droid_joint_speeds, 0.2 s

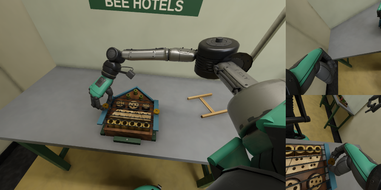R joints 96 37 -101 83 127 -65 -74, 486 -66 113, 1 -1 -100, -33 95 -1, 19, tips 15 27 124, 23 61 125, 5 61 126, -10 40 59, -21 41 53. L joints 95 98 -72 129 87 -70 24, 409 337 272, 0 0 -100, -99 17 0, 0, tips 22 -44 80, 17 -48 125, 6 -43 74, -10 -41 66, -22 -39 60. Torso joints 273. Base. Head -28 39. Camera 116 -40 511, 62 -37 -69, -47 -88 5

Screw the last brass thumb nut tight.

[0.35, 0.45, -0.43, 0.88, -0.76, 1.23, 2.15, 0.96, 0.000, 0.000, 0.000, 0.000, 0.000, 0.000, 0.000, 0.000, 0.000, 0.000, 0.005, -0.003, 0.000, 0.000, 0.000, 0.00, 0.00, 0.00, 0.00, 0.00, 0.00, 0.01, 1.00, 0.000, 0.000, 0.000, 0.000, 0.000, 0.000, 0.000, 0.000, 0.000, 0.000, 0.000, 0.000, 0.000, 0.000, 0.000, 0.000, 0.000, 0.000, 0.00, 0.00, 0.00]
